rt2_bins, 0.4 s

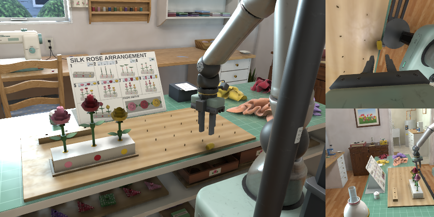R 317 35 93, -13 2 -99, -95 -29 12, 32. Camera -359 564 526, 82 -43 -39, -45 -89 3

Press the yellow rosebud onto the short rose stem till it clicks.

0 127 124 113 120 126 127 181
